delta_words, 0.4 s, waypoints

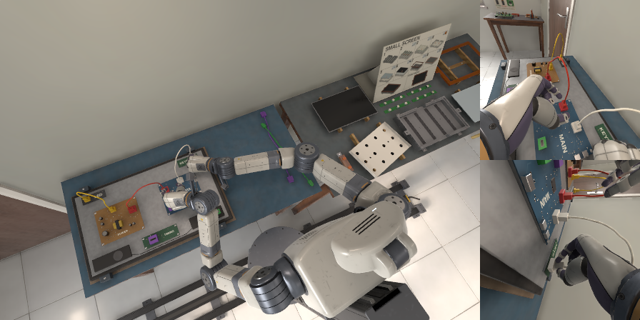R -165 1103 428, -30 67 68, -94 -6 -35, 0, tips 6 36 122, 18 58 124, 7 45 63, -11 43 56, -22 42 51. L -231 1016 269, -28 74 61, 91 1 40, 20, tips 15 -22 124, 15 -72 125, 7 -43 74, -10 -40 66, -21 -39 59. Base. Camera 1166, 4 93 36, 100 -4 0

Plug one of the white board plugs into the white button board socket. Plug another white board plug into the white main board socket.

R up 3 open 13t502487501i500512501m500499503r500499502l501500501 L right 9 up 27 away 13 tipnear 9 cw 12 tipleft 7 close 1t500500500i500500500m500500499r500500499l500500500 B500500500
